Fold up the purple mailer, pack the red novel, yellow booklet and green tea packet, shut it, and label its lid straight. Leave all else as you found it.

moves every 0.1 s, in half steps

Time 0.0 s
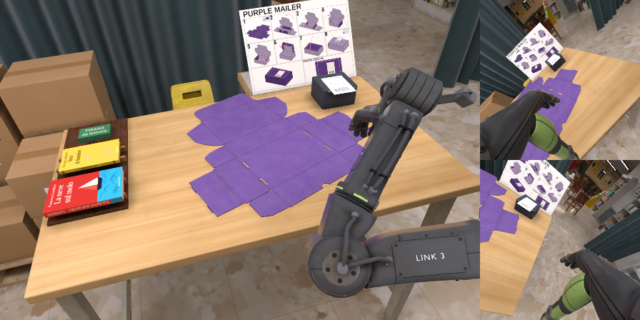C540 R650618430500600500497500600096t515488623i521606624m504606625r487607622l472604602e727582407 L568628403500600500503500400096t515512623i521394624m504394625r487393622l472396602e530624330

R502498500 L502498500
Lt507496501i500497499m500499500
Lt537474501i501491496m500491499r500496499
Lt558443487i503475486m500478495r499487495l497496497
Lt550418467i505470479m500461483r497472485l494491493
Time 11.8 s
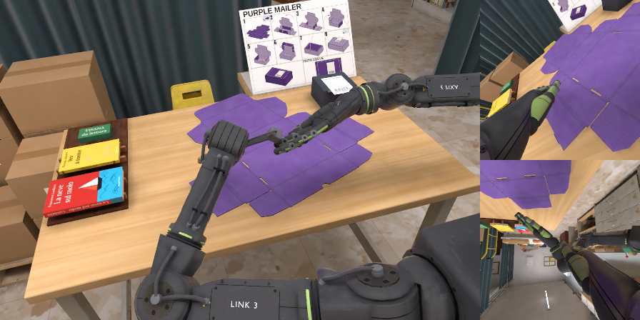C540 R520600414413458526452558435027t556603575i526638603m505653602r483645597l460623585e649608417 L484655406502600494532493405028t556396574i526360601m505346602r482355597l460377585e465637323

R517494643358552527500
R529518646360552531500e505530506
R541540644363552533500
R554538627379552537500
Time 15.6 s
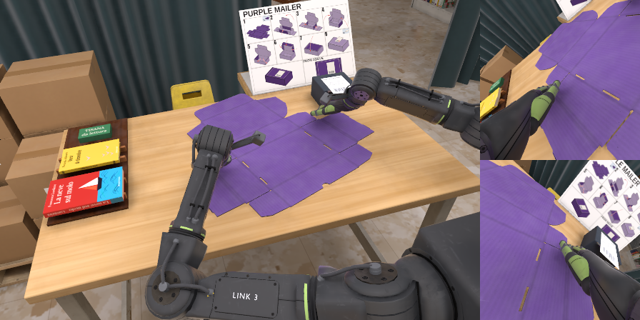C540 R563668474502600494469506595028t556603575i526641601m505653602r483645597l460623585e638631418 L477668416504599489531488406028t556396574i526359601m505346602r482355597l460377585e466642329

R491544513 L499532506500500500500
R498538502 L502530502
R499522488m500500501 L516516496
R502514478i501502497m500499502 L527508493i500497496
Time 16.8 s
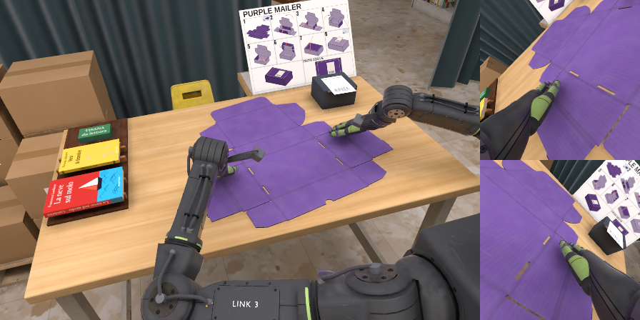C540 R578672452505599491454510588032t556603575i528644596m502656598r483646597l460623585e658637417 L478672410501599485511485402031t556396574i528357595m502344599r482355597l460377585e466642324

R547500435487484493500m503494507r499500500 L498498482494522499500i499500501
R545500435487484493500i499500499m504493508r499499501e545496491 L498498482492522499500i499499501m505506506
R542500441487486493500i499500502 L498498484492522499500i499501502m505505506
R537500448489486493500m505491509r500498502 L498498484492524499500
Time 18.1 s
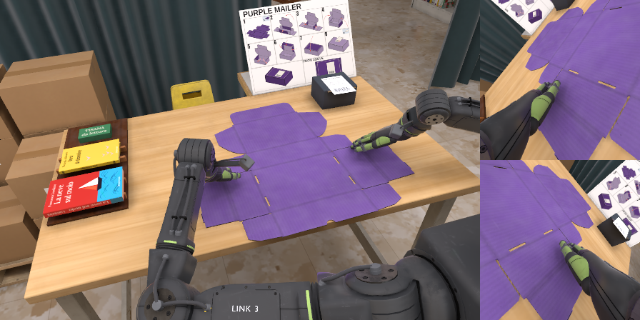C540 R591670435510598486443517581031t556603575i527644597m503655599r482644597l460623585e674637413 L475670405497598482488482402030t556396574i527357597m503345601r482355597l460377585e465640319

Ri500501499m507487513 Lm508508508 B460500498
Lm508508508 B450501497
Ri500499501m507486514 Lm508507507 B447501498
Rm507487512 Lm507506505 B451500498
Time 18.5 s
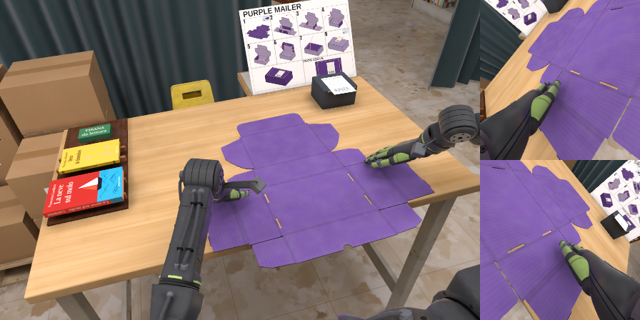C540 R597669414510599486444517581030t556603575i527644596m504653603r482644597l460623585e679637393 L481670385497598482488482402029t556396574i527357597m506348604r482355597l460377585e470640301

B462500498
Lm505505504 B479500498
Rm507489510 Lm505505505
Lm504505505
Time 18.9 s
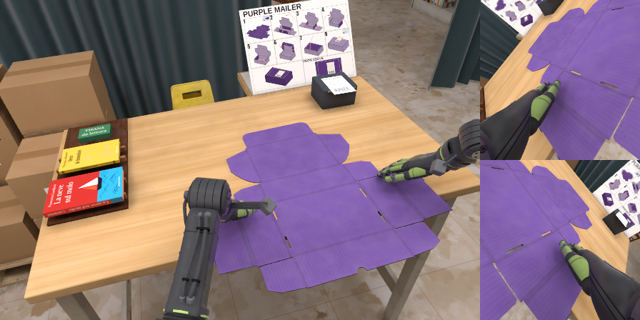C540 R600669403510599487444517581029t556603575i526643597m505651604r482644597l460623585e682637382 L484670375497598482487482402028t556396574i527357597m506349604r482355597l460377585e473640292

hold
Rm505491508 Lm503503503
Rm504493507
Rm503493507 Lm502502502
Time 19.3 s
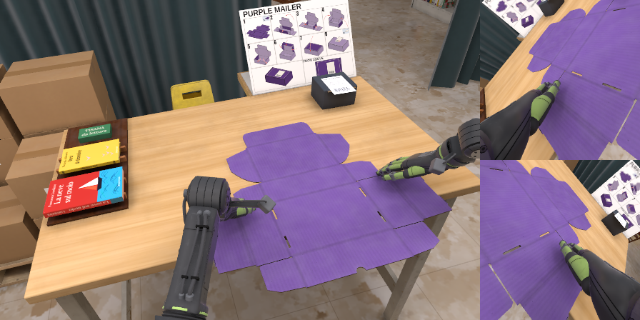C540 R600669404509599487444516581028t556603575i526643597m506650606r482644597l460623585e683637383 L484670376497599483487483402028t556396574i527357597m506350605r482355597l460377585e472640291

Rm503494506 Lm502501501
Rm503495505 Lm502501501
Rm503495505 L504508502m502500501
Rm503495505 Lm502500501
R500502500m503495505 L508498499494506499500m502499499
R500476504491494495500m503496504 L515476492496512498500
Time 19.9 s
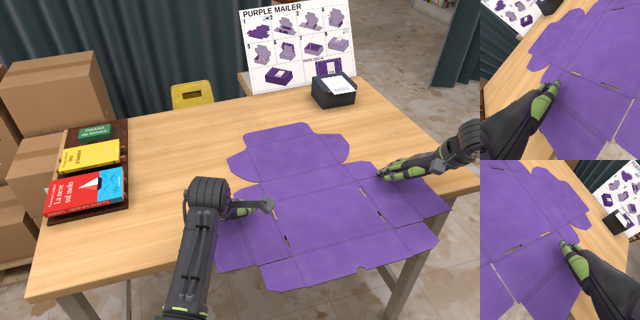C540 R600669404510599487444517581028t556603575i526643597m505651605r482644597l460623585e683637383 L484670376497598482486482403029t556396574i527357597m503348604r482355597l460377585e472640291

R506466519498488502500m502496504 L528470477504524496500
R515486543507478513500m501501499 L542488457512536495500m502499499
R524510558514472521500m497505495 L553508446517542492500m498499499
R529524563519470524500m497506494 L559514452519540490500
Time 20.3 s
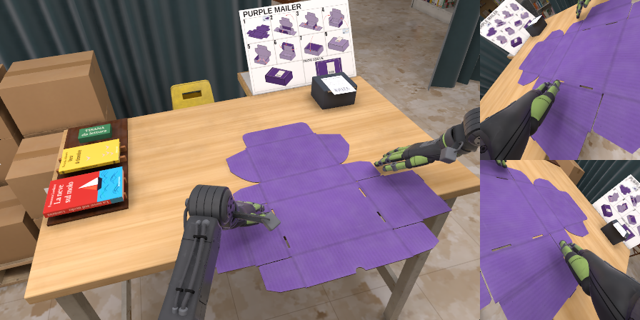C540 R602667413504600492432508573028t556603575i526643597m507649607r482644597l460623585e688638381 L492668369498600491463490407029t556396574i527357597m506347602r482355597l460377585e471636282

R527526570519470524500m498504495 L565516471521532488500
R527526570519470524500 L574520500523520488500
R523526568521472524500 L580522518525510487500
R515528567519476524500 L583522523525506489500
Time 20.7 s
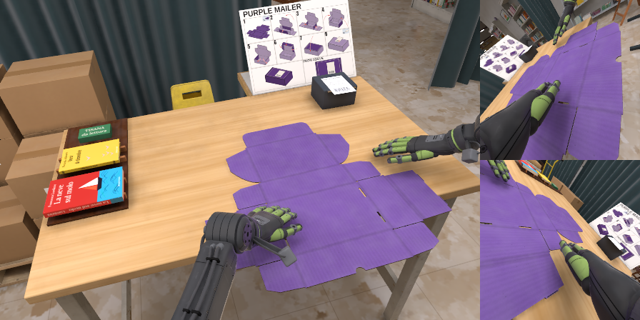C540 R606672428486599505418486556030t556603575i526643597m505653602r482644597l460623585e696645375 L508672369505600508448509415029t556396574i527357597m505347602r482355597l460377585e471633274

R501528564516482520500 L583522523525506489500
R482530560512490517500 L581522526525508487500
R470534557509496513500 L579522524523508488500
R464536556509498511500e452522517 L575524524523506490500
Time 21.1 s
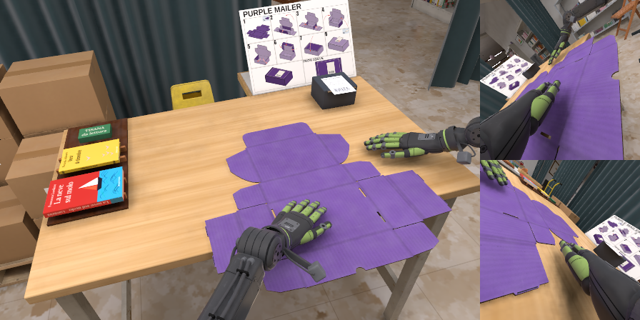C540 R603679442472595512417470547030t556603575i526643597m505653602r482644597l460623585e690652376 L525677375514596524445528421029t556396574i527357597m505347602r482355597l460377585e472640278

R464534556507498511500 L560526518519504492500e508536521
R464532556507498513500 L533534507
R473528545507498511500r500501500 L508534503510500501500
R486520522m499499502r500501500 L499526506521498504500
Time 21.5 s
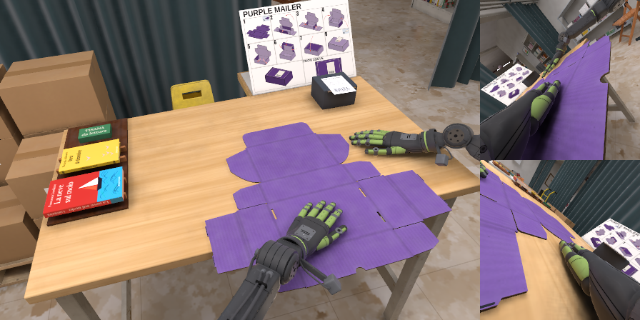C540 R595685454463591516419459543031t556603575i527645596m505655600r482647595l460623584e679656379 L534684378517592534444538426029t556396574i527357596m505346602r482355597l460377585e473646280

Ri500499501r500499502l500499501 L495514511531498507500i500501501
Rt499501500m499497504 L495512513533498509500t501500501i500501502
R485508495498498496500 L495512513529500509500i499501502
R453510489496494496500t500501500i500498502m499496504l501499502 L495508511523500508500t499500501
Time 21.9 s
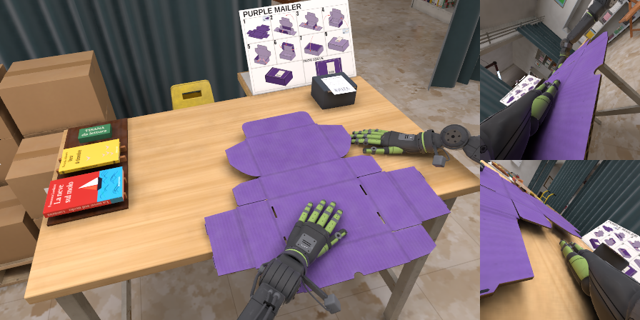C540 R593686455462591518420458542031t555604574i527645595m504655600r482647595l460623584e677657379 L533686381513583554442551436029t556396573i527356596m504347602r482355597l460377585e474649277

R424510482496492496500i500498503r501498503 L495506509517498506500t500501501
R413510479495490494500t501500500i500497503 L493506509515498506500t500501502i500501501
R423504480498490496500t499500500m501496505 L495506507506498503500
R446490486498490498500m501496505r501497504 L500504498485500495500
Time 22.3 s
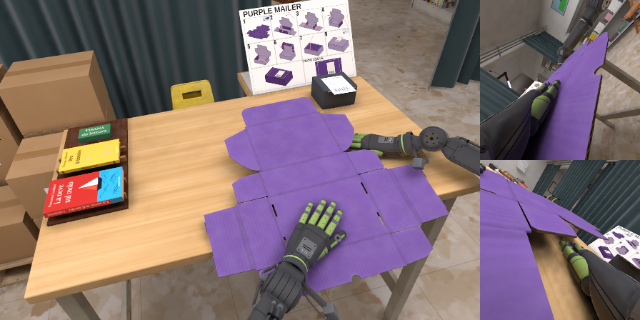C540 R577685451460590515418457538030t556604574i526644596m503654601r482646596l460623585e666657381 L533686382511577563441556442029t556396574i527356596m505346602r482355597l460377585e476653275

R469478489500490502500r501497503l500499501 L505502489467502489500t500501502
R480468486503488506500m501497503r500498501l499501498 L505500487461502488500t501501502i500501502
R486468481503486510500m500501499r499501498l499501498 L505500487461502488500t502502501
R490474477503482512500m500502497l500500499 L505502485461502488500t501501501i500502503
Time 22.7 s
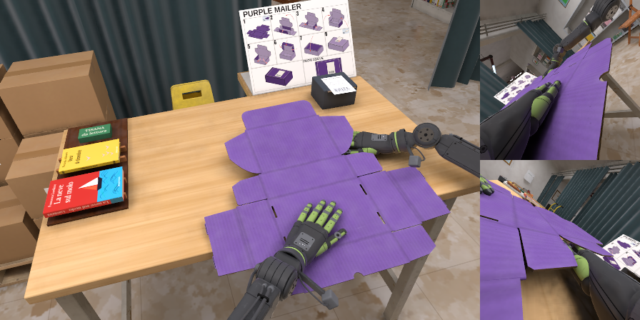C540 R571680448455588513417453530028t555604574i527642598m504651605r483644599l460623585e662657382 L534686379520588544446547431032t556397575i527355595m504345599r483353595l460377585e473645279

R490486477503478512500t502500500 L506504483458502486500t500499499i500502502m500503503
R492496479501476510500 L506506483456502486500
R478488480501476506500t499500500i500501500m500501499 L506510485461502490500t498499499i500502502m500505505
R450464479500474504500t502500500i500501499 L503514490472502497500m499504505r499504505
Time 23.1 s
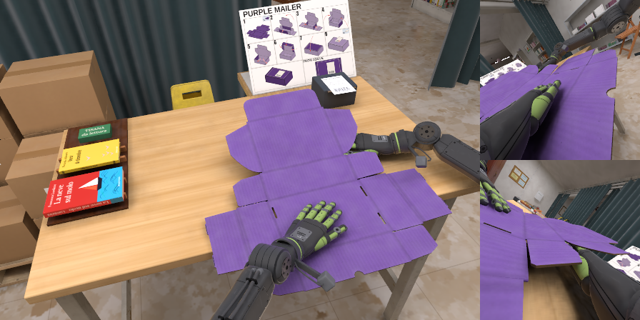C540 R568679444447585505417447516028t553605575i526642598m504653602r482645597l460622585e658658381 L535684376531592525450538422030t556396574i527357598m505344599r483351592l460374581e473644281

R436446466500470498500t504499499i500502498 L501518494m499503504r499505506
R454446443501466490500t503500499e465452516 Li500500499r499506507
R478454422500468484500t504499499i500501499 Li500499499m499505506r498507508l499505506
R499468410502474482500 Li500499498m499506507r498508509l499506507
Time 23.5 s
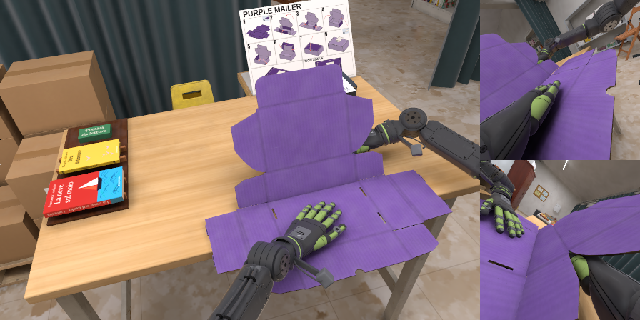C540 R559670433452587493413452497029t552604576i527644596m504653601r482645597l460623585e650650384 L535684376532592523451537421030t555396574i527357598m505344599r483352593l460374581e473644282

R510488404502482482500t506499498 Li500500498m499506507r498508509l499507507
R522512407502488484500t507499498 Li500500498m499506507r499508509l500507508
R526524421503492488500t507498498 Li500500498r499508509
R522528443505496493500t507498499e549516491 Li500499496m500506507r499509509
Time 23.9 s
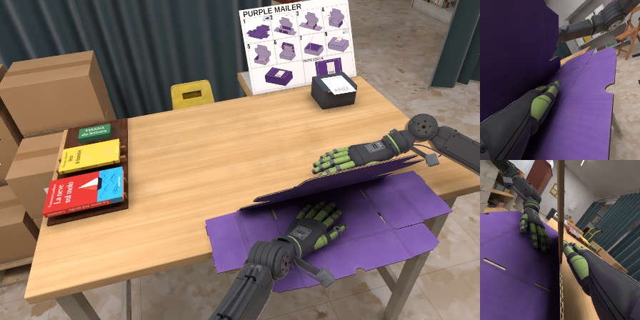C540 R563671414463593490408462487029t554605574i527644596m504653601r482645597l460623585e661654383 L535684376531592523450537421029t555396574i526358599m504346601r482353595l460376583e473644282

R516522464508500497500e537512492 Li501498495r499509510l500507507
R510518479t507497501e521510494 Li501497494l500507507
R500508500t511495502 Li500499500r499509510l500507507
R487488533498496502500 Lr499509509
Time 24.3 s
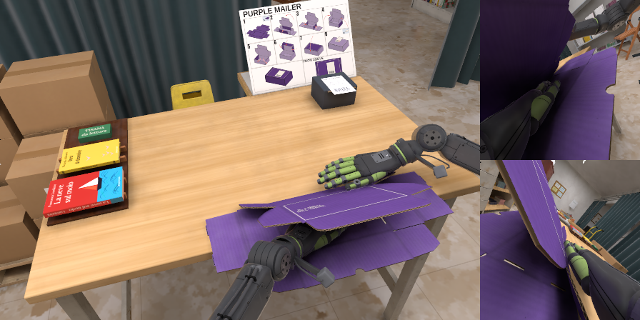C540 R564673410464593492408463488026t549608571i527644596m504653601r482645597l460623585e665655382 L535684376531592524450537422030t555396574i527355593m504347602r482354597l460377585e473644282

R478472561495498507500t514493503 Ll500507507
R474472577497504510500t510494503
R479482567499506510500 Lr499510509
R490492535t504497502 Lr499510510
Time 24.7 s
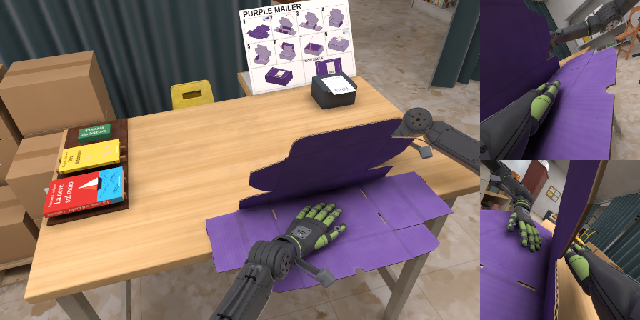C540 R559668423458590489410457491032t563601574i527644596m504653601r482645597l460623585e654651384 L535684376531592524450537422030t555396574i527356596m504347602r483355597l460377585e473644282

Lm499505505l500507507
Rt500498502 Lr499510510
Rt500499502
R502504518502504502500t499499502 Ll500507507
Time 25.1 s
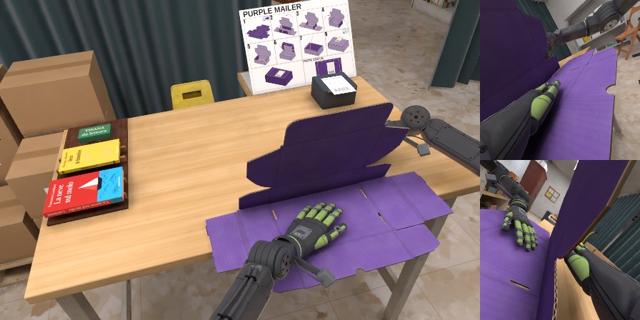C540 R559667424457590490410456491033t564600574i527644596m504653601r482645597l460623585e653650384 L536684376531592524450537422030t555396574i527356596m504347602r482355597l460377585e473644282

R501510550501510508500t498500502
R504520576501518512500t497500502 Lm500504504
R508528580502528516500t493503500
R527540568501532514500t494504499 Ll500507507
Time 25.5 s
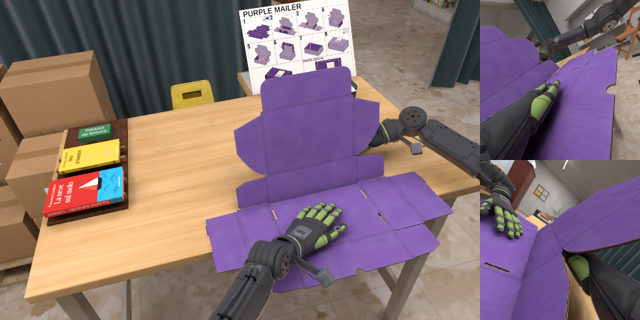C540 R559671437449586496414449502033t560601576i527644596m504653601r482645597l460623585e649651384 L535684376531592524450537422029t555396574i527356596m505347602r483355597l460378585e473644282

R557550542503532506500e561542488 Lr498510510
R563542522502524502500e571536486 L501510494m499504504
R537524508500512500500t497502499 L501486494
Rt495502500 L492462501483510512500l500506507
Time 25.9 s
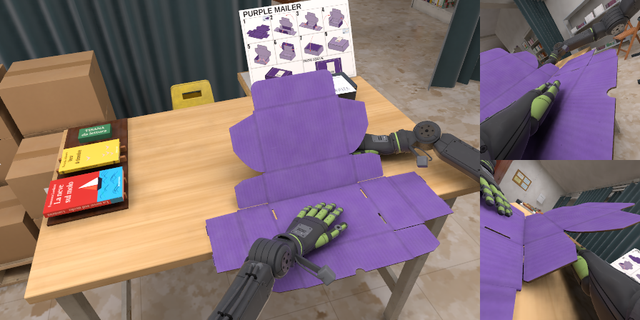C540 R569679444447585505417447516030t556604575i527644596m504653601r482645597l460623585e659658381 L536682376531593522450535421028t555396574i527356596m504350605r481358600l459380588e473644282

R500498498t499500500 L475442511485528530500m500500501r500507507l501503504
Rt498501500 L471430527490546541500m501497497r501506506l501498498
Rt502499500 L483430544494556541500m501496496r501494494l500495494
L494438555498560534500l500494494
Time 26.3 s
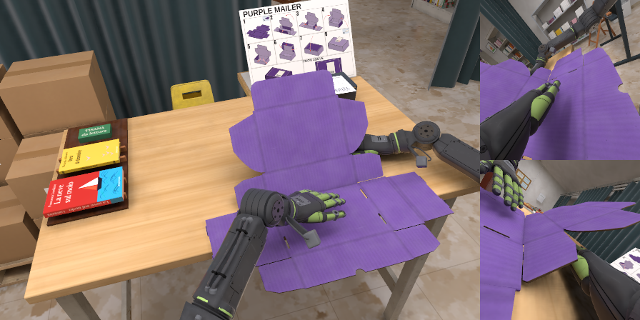C540 R569679444447585505417447516029t554605574i527644596m504653601r482645597l460623585e660658381 L530670382512599509423514438029t555396574i527356596m504348603r482364607l460381590e475645300

L501442562499562532500r501493493
L503454552501550526500r501495495
L505476524499526514500
hold
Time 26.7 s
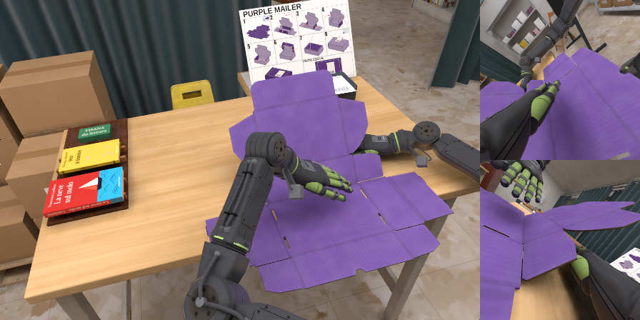C540 R569679444447585505417447516030t555604574i527644596m504653601r482645597l460623585e660658381 L530661393497600506405499468030t555396574i527356596m505346602r483355598l460377586e483641322

hold
L500500498
Lt503501501i500502502l500498498
L502498500t517516510i498509510m500506506r500502502
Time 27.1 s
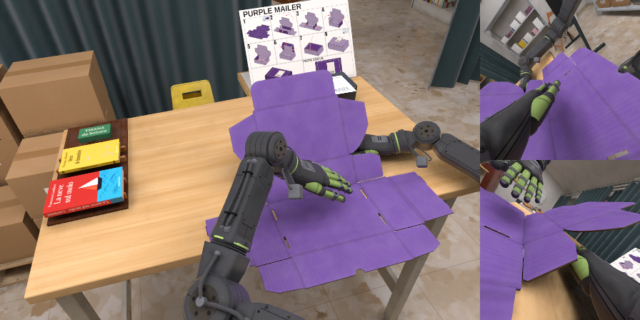C540 R569679444447585505417447516030t555604574i527644596m504653601r482645597l460623585e660658381 L529661392497600506405499468030t556397575i527357597m505346602r483355598l460377585e483642322

Lt522544527i497520518m499520515r501509509l501501502
Lt503572542i496528521m499535520r503517515l504507508
Lt462588540i496527517m500531514r504529519l508513513
Lt442574522m500522508r503522513l509514512
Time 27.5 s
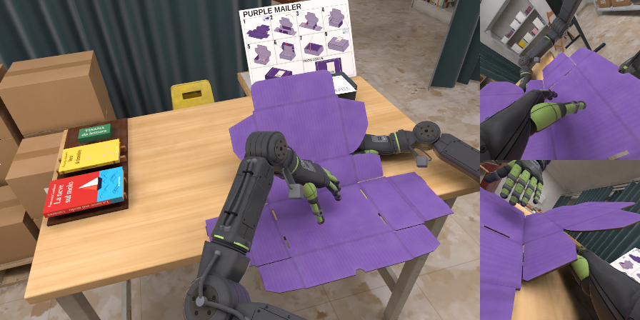C540 R569679444447585505417447516030t555604574i527644596m504653601r482645597l460623585e660658381 L529661392497600506405499468069t564466618i522384620m504379622r486374613l465383593e483642322

Lt456543506i499510504m500514503r502515507
Lt474520497r501510503l503504503
Lt489508498l501501501
Lt495504499l501501501
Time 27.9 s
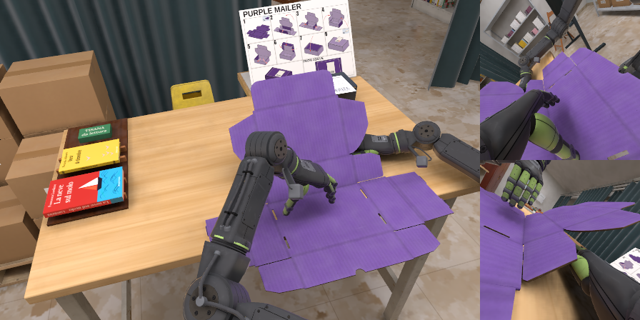C540 R569679444447585505417447516030t555604574i527644596m504653601r482645597l460623585e660658381 L529661392497600506405499468096t516510623i521395624m504393625r487392621l470393600e483642322

Ll502503502
Ll501503502
hold
R532496499500498496500 Lt500489501i500516501m500513500r500513500l500509505
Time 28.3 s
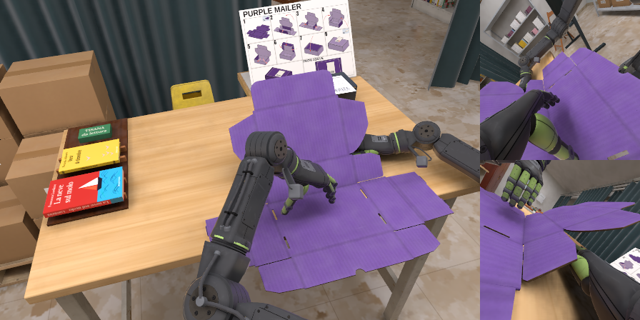C540 R569679444447585505417447516030t555604574i527644596m504653601r482645597l460623585e660658381 L529661392497600506405499468096t515512623i521394624m504393625r488393621l472396602e483642322

R588496497499496490500
R630494494499494486500 L506500499t500486501i500508501m500512500r500512500
R642492493498492484500 L510506499500502500500t500495500i500503500r500506500l501503502
R640486493496490484500e577474490 L512512499m500501500r500504500l501505502
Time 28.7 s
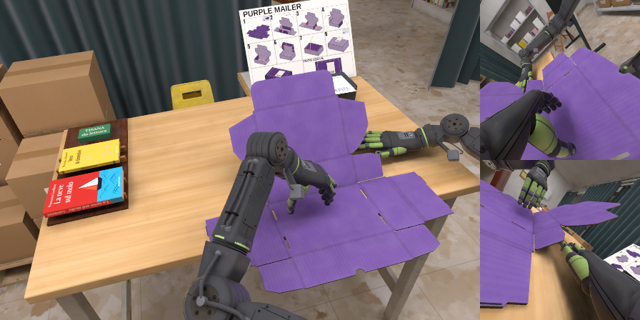C540 R592678443455589503412455513030t555604574i527644596m504653601r482645597l460623585e675656379 L530662392497600506405499468075t515498625i521408625m504408625r488408621l472404607e483642322

R640482493496490482500e571466490 L512514501500502500500t500495500i500506500m500501500
R615482470498492484500e576478478 L512512501t500498500i500501500m500503500
R573484426499496488500e590494456 L510510501t500494500i500503500m500502500
R545490389497498488500 L510512499t500501500i500498500m500502500
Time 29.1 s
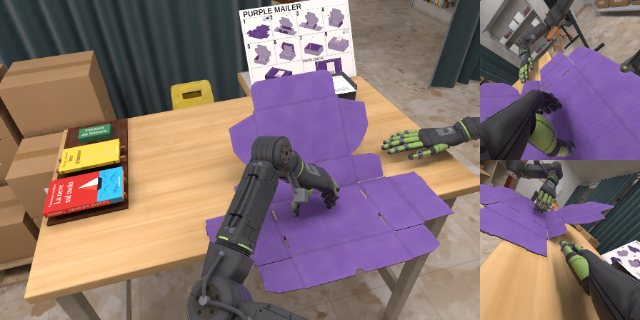C540 R616676436465594500407465509030t555604574i527644596m504653601r482645597l460623585e693652374 L533665393497600506405499469068t515495625i521412625m504410625r488410621l473408608e484644323

R535488370497500490500 L508516497500502500500t500501500
R536490363499500490500 L506522497
R536488363499500490500 L502526500
R536488363497498490500e584450423 L500528498
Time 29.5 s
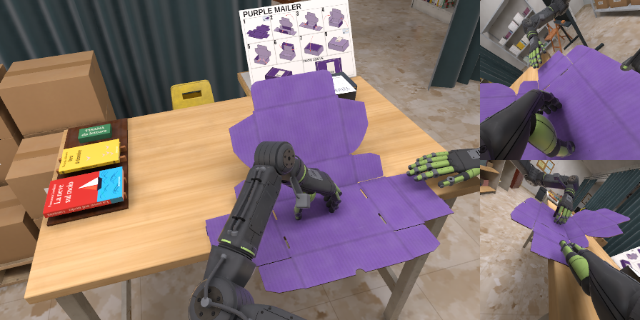C540 R625673407472596500404473509030t555604574i527644596m504653601r482645597l460623585e714649358 L534668393498600507405500470069t515495625i521412625m504410625r488410621l473408608e484645322

R536490363497498490500e576440420 L498528498
R534498366499496494500e569432410 L498528498498500502500
R528520368503486508500e566416397
R520550381508478519500 Li500497501
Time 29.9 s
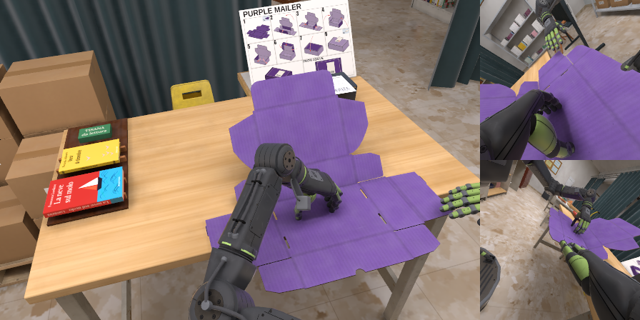C540 R632674378475597499403475504030t555604574i527644596m504653601r482645597l460623585e729634339 L534668393498600508405501470070t514496624i521413625m504410625r488410621l473408608e484646322

R503588417509474525500 Li501496501
R475604454509476525500 L496528500t502499500
R431584473506480521500 Li502495500
R395552473504484518500
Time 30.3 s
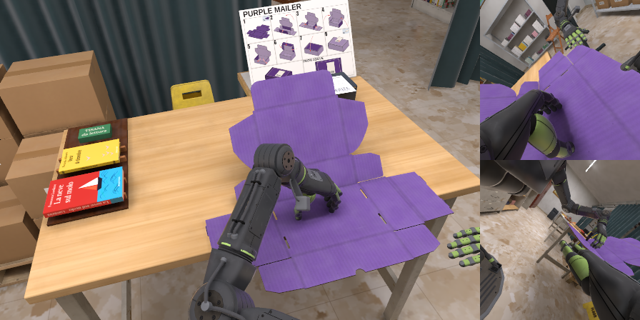C540 R626692364458591500410459486030t555604574i527644596m504653601r482645597l460623585e730637336 L534668393499600508405501470069t514496624i521413626m504410625r488410621l473408608e484646322

R374528471504486516500
R374514473502490516500e432598561 Lt502499501i501494500
R389500474500492516500
R409488473497494514500
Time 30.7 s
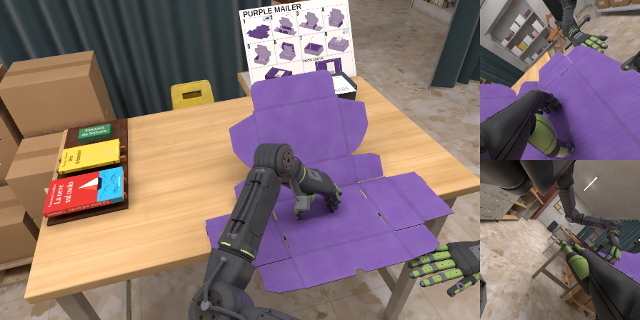C540 R600696357448585497417448478030t555604574i527644596m504653601r482645597l460623585e716659349 L534668393498600508405501470069t515495624i521412625m504410625r488410621l473408608e484646322

R425474474495494511500 Li501494500
R441460478495496507500
R463436492492498499500l500499501 Lt502500500i501493500
R477418508489500491500l500499501
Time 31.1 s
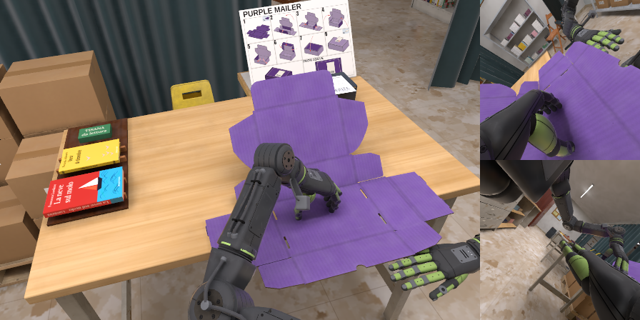C540 R588688352445583491420444478030t555604574i527644596m504653601r482645597l461621586e707664356 L534668393498600508405501470069t515495625i521412626m504410625r488410621l473408608e484646322

R481412532488500481500 Li500493500
R479424552489502475500 Li500492500
R480448575497508472500
R481476584501514470500l498502499 Li501492499
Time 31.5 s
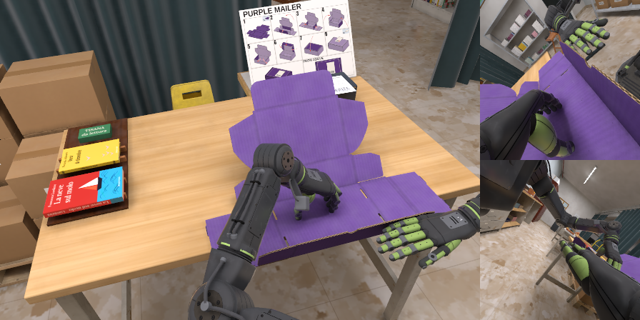C540 R584673361458590487412456483030t555604574i527644596m504653601r482645597l462621587e698656369 L534668392499600508405501470069t515495624i521412626m504410625r488410621l473408608e484646322

R486500580498522464500l497502499 Lt503501500
R491514563496526466500l496503497
R496512539496518478500 Li501492499
R500506520l494501498 Lt503502500i501492499
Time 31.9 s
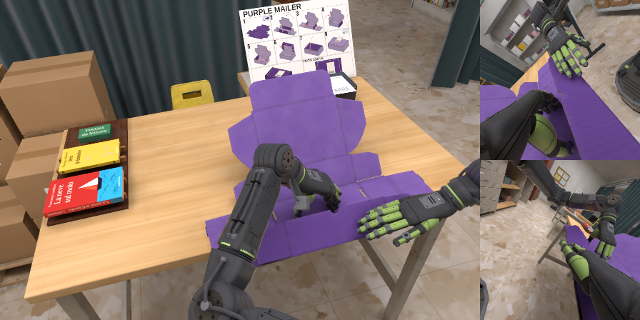C540 R582674372475596491403475495030t555604574i527644596m504653601r482645597l466625584e690651376 L534668393498600508405501470070t514495624i521409625m504410625r488410621l473408608e484646322

Rl492500499
hold
R504502500498498502500l491500499
R511494469498484522500l490499499 Lt504501501i502495500
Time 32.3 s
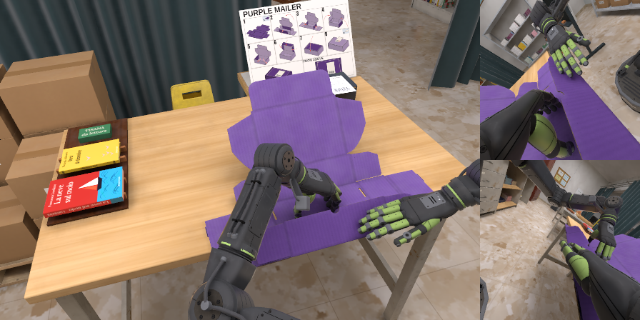C540 R582673371473596491404472492030t555604574i527644596m504653601r482645597l462625584e690651376 L534668393498600508405501470070t514495624i521409625m504410625r488410621l473408608e484646322

R518496438500474540500l491499499e553532454
R522518419500480540500l493499499
R536534426501492526500
R573524464501500506500l502502498 Li501495500
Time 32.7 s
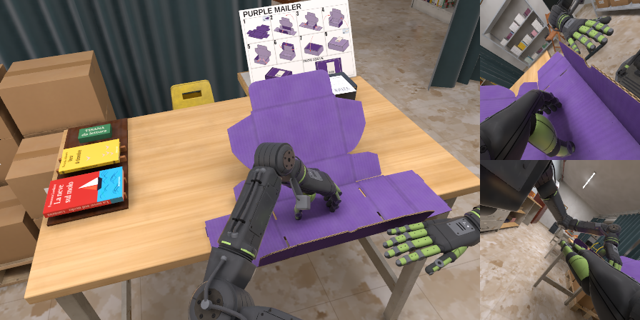C540 R588677356452587488415450481030t555604574i527644596m504653601r482645597l454621586e703658365 L534668393498600508405500470070t515496625i521410625m504410625r488410621l473408608e484646322

R609508503499502488500l505502498 Li501496500
R625498523498504480500l505502498 Lt503502500
R612496534498502480500 Lt501497500i500502500m500501500
R565498560498496482500 Lt501492500i500505500m500503500
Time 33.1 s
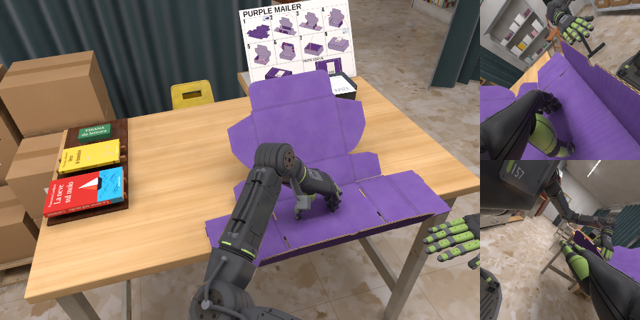C540 R612677361462592489410461483030t555604574i527644596m504653601r482645597l460622587e721646350 L534668393498600508405500470070t514496624i520411625m504411625r488410621l473408608e484646322

R521498584499492486500 Lt501492500
R502494594501494490500l500502497e465508546 Lt502493500i501503501m500501500
R495488591501498492500 Lt502494500m500499500
R474486579501500492500l500502498 Lt501496500i501502500
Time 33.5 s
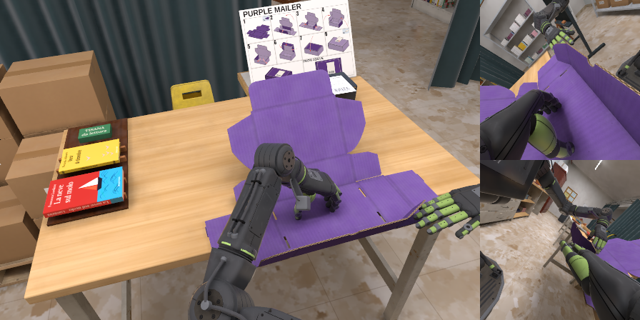C540 R613675380469594488408467479030t555604574i527644596m504653601r482645597l461621588e715647358 L534668393498600508405501470070t514496624i520410625m504412625r488410621l473408608e484646322

R451486570501500492500l499502497 Li501502500
R436490565501502494500l499502497 Lt501497500m500499500
R429494554502500496500 Li501501501
R419498531500492500500m499500500 Lt501497501
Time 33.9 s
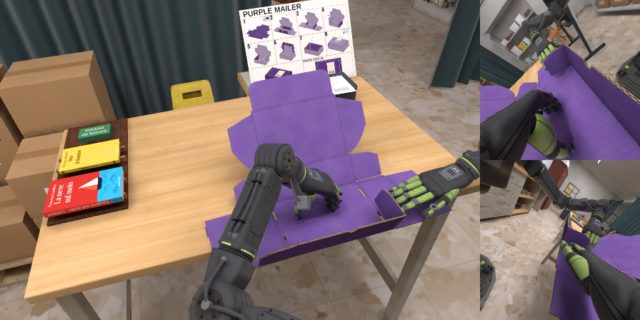C540 R599674392473595488407471478029t555604574i527644596m505653602r482645597l460621587e700650370 L534668393498600508405501470071t514497624i520411625m504412625r488410621l473408608e484646322

R412502507500484500500
R413508497500478500500m499500500e414506541
R441508498500482500500m500501500 Lt501498500
R521498504502506500500
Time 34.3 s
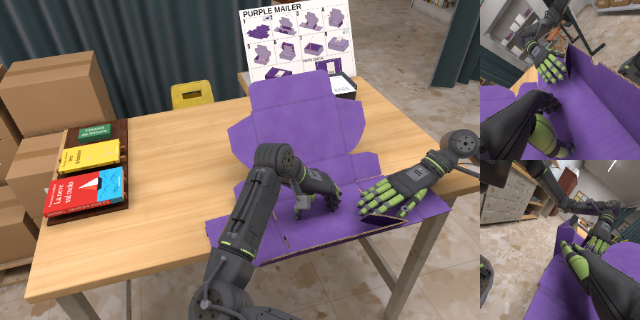C540 R585675392474595484411470467030t555604574i526644596m504654602r482645597l460621587e683651379 L534668393498600508405501470070t514496624i521410625m504411625r488410621l473408608e484646322

R590492499502524500500
R620494475502522500500i501499501
R616498460500512500500
R618492474498506502500
